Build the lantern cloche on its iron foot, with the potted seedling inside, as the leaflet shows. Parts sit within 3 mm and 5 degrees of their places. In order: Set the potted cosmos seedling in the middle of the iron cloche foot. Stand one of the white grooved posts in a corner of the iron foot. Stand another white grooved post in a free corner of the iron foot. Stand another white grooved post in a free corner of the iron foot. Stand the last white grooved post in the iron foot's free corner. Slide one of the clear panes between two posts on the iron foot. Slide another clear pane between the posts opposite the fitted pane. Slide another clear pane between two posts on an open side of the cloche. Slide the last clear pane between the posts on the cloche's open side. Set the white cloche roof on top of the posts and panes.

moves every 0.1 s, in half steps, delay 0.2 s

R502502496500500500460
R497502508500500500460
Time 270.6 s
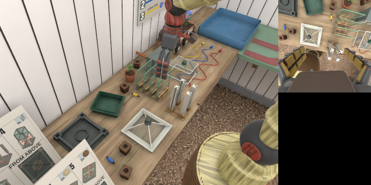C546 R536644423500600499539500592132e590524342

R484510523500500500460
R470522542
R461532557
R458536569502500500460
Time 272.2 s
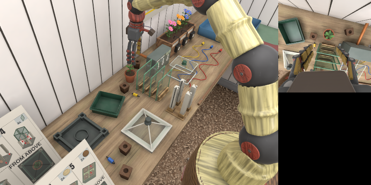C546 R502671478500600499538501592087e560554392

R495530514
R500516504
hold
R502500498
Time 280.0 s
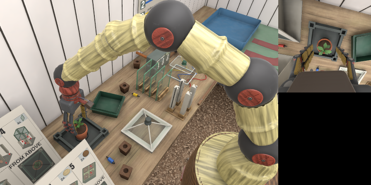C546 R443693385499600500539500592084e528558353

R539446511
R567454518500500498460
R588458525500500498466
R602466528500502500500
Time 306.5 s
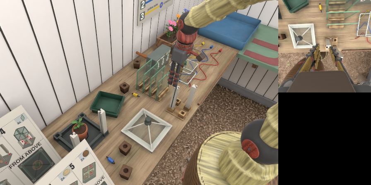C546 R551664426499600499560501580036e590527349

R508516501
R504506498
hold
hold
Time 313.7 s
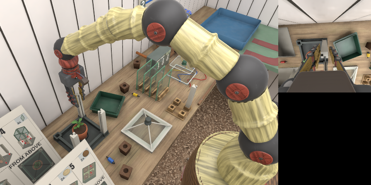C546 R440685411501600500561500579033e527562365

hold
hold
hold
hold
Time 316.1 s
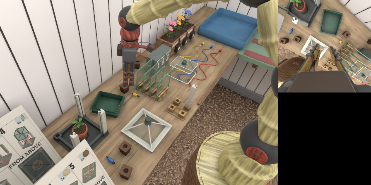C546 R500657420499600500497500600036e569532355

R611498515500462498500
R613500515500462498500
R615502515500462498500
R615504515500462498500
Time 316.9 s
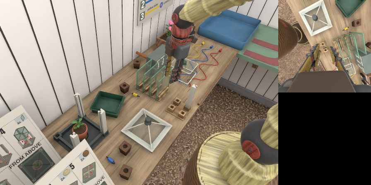C546 R546657426499600500444500583036e590527347

R607524515502470496500
R591532511502474496500
R570538508500480498500
R544538506500486498500
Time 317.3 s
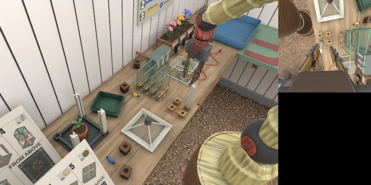C546 R569661429499600500427499568036e595527346

R522532504500492498500
R508518499500496498500
R504506498
hold
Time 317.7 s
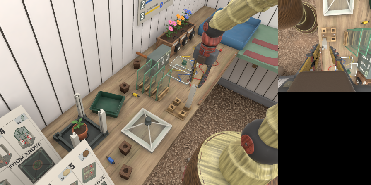C546 R576668430499600499421500561036e596528351

hold
hold
R504520496
R502542496
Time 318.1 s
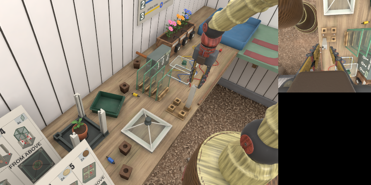C546 R576668430500600500421500561036e596528351

R500560496
R500564500500500500477
R502554498
R502536496
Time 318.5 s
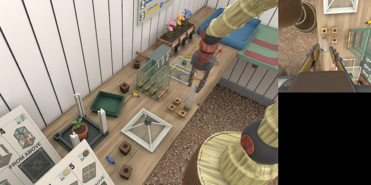C546 R576678430500600499421501561036e595531357

R504518496
R504506496
hold
hold
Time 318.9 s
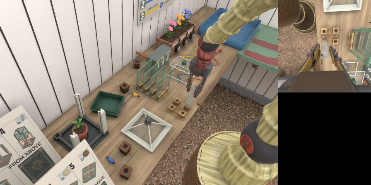C546 R576685430500600499421501561031e594534362

R502500498
hold
hold
hold
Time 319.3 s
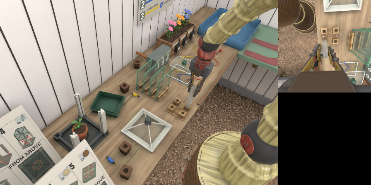C546 R576685430500600499421501561022e594534362

R502480498
R502460498
R502444496
R498440494
R481444490
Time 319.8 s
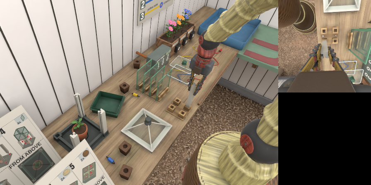C546 R576681430500600500421500561022e594532359

R457452486
R430462478
R410466473
R398474468500500502500
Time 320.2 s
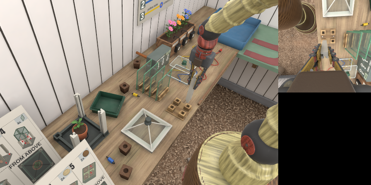C546 R571669429500600500421500561022e595528351

R394480467
R394484467
R396486467
R396486467
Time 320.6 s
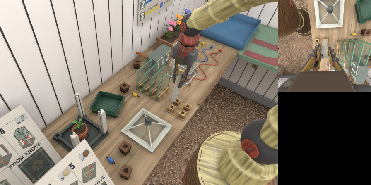C546 R550663423501600500421501561022e590527347

R394486467
R392486467
R392484469
R392484469
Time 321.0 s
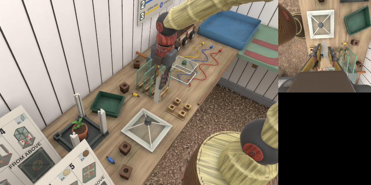C546 R528660417501600500421501561022e584528347

R392484469
R394484469
R394482469
R394482467
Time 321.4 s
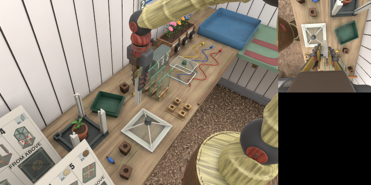C546 R507657412501600500421501561021e575529348

R394482467
R394484467
R396484467
R396484465
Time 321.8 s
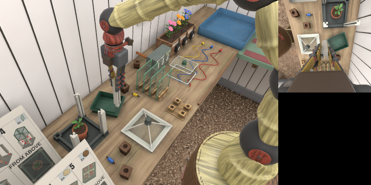C546 R481653405501600500421501561021e564532350

R397486463
R397490461
R399494462
R399500462
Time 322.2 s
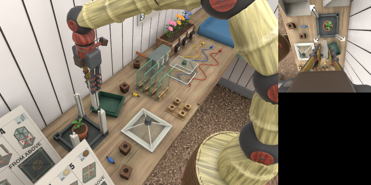C546 R458650398501600500421501561021e551537350

R401510460
R405526460500500504500
R413544463
R428566470
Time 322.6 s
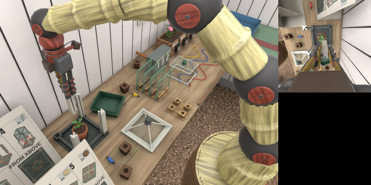C546 R436650389502600500421501561021e535546350

R448582478
R469584487
R486574495
R500556500
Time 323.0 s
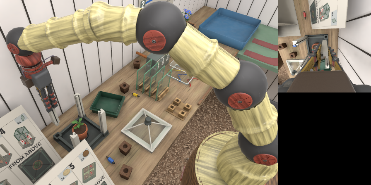C546 R419663383501600500421501561022e521558350

R504536500
R504516502
hold
hold
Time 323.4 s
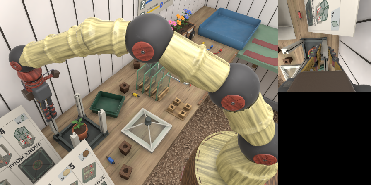C546 R417675382500600500421500561021e517564350

hold
R504508500
R504516500
R504518498
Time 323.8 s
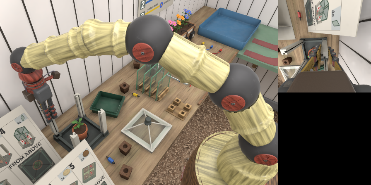C546 R417676382500600500421500561021e517564350

R504512500
R504512500
R504514500
R504516500
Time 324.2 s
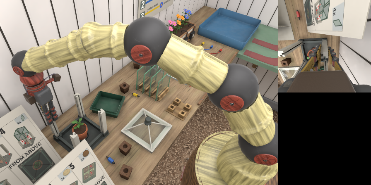C546 R417680381500600500421500561021e516566350

R504516500
R504514500
R504512500
hold
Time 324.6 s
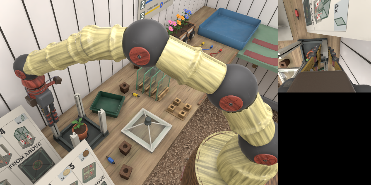C546 R417683381500600500421500561022e515567351

hold
R504500500500500500514
hold
hold
hold
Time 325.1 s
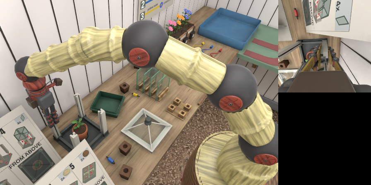C546 R417685381500600500421500561022e515568351

R502500502
hold
hold
hold
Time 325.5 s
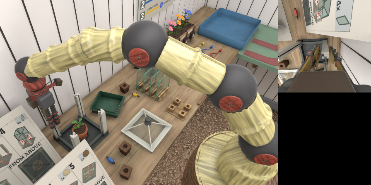C546 R417685381500600500421500561036e515568351

R504480500
R504458500
R504440500500500500500
R506436500500500500486
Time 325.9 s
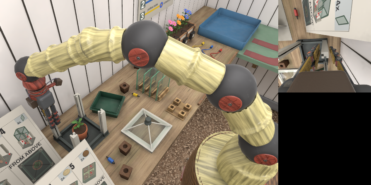C546 R417684382500600500421500561036e515568351

R509440507
R519448516
R539456535
R558462555
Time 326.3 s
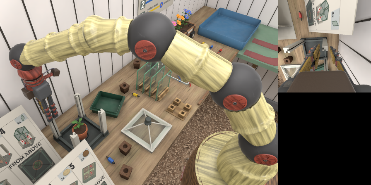C546 R417672382500600500421500561036e519562350

R573470568
R580478575
R584488577
R584494577
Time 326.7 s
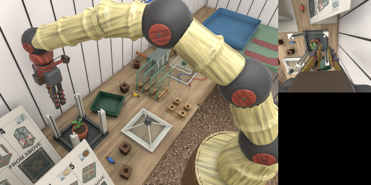C546 R428663392499600500421499561022e527554353

R584498577
R584500577
R584500577
R584502577
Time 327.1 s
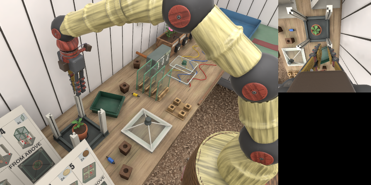C546 R443662406499600500421500561022e538548359

R586504575
R584504575
R584504575
R584504575
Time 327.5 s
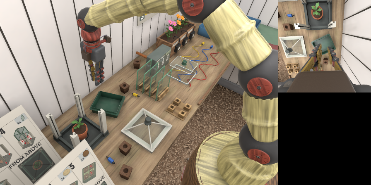C546 R461662423499600500421500561022e547545365

R584506575
R582506575
R582508575
R582508575
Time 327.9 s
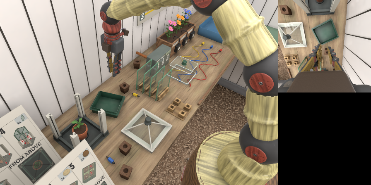C546 R481663441499600499421500561022e554545372

R584508575
R582508575
R580514573
R579520569
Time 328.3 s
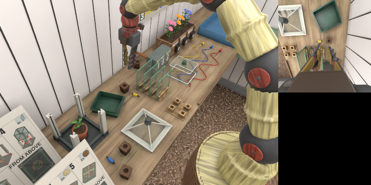C546 R498665458499600499421500561022e560546380

R566528558502500498500
R551532544
R530534525
R515528509
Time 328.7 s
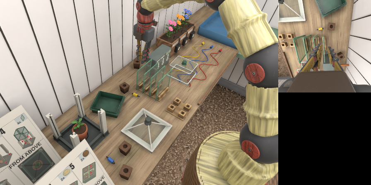C546 R514669473499600499421500561022e566550388

R506516498
hold
R502498498
hold
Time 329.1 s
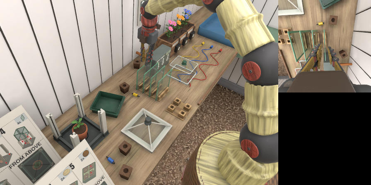C546 R518676477500600500421500561022e566553392

R502502498
R502518498
R502536498
R502552498
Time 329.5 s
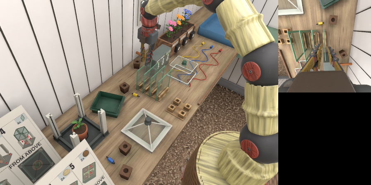C546 R518676477500600500421500561022e566553392

R502556498500500500478
R502548498
R502532496
R502516496
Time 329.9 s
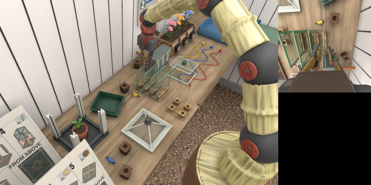C546 R518687477500600500421500561022e564557395

hold
hold
hold
hold
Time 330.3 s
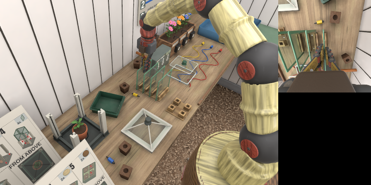C546 R518690477500600500421500561003e564559397

R502478498
R502458496
R502438496
R499436490
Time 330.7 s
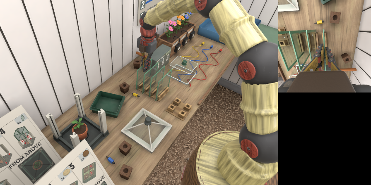C546 R518687477500600500421500561002e564559396

R484432479
R465438461
R446442443
R433448430
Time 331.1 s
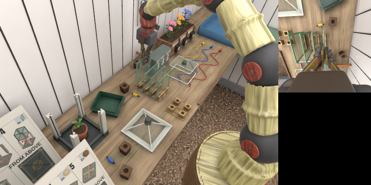C546 R516676475500600500421500561002e565552391

R428454424
R426458422
R426462422
R424462422
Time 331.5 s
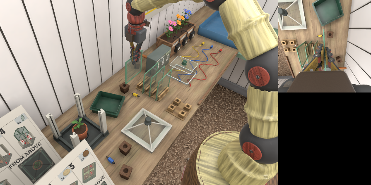C546 R501663460501600501421500561002e562546381

R424462422
R424462422
R424462424
R422464423
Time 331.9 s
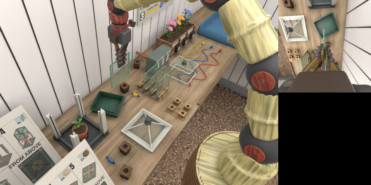C546 R484655444501600501421500561002e557542372

R422464423
R422464425
R422462425
R422464425498500502500
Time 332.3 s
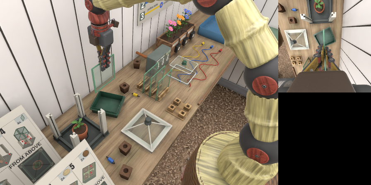C546 R467648428501600501421500561002e552541364

R420466425
R420470427
R418476427
R419486431
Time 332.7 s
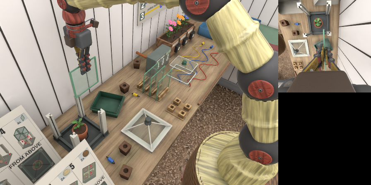C546 R449641413501600500421501561002e545542359

R429504440
R442518453
R466526471
R487524489
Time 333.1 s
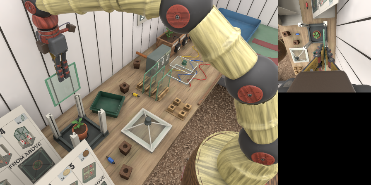C546 R434638401501600500421501561002e535547355

R500514498
hold
hold
hold
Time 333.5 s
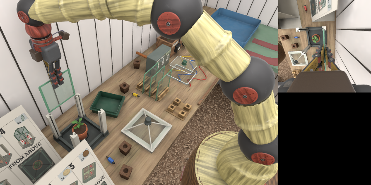C546 R428644396500600500421500561002e531550354

R502510502
R500518504
R502520504
R504514502
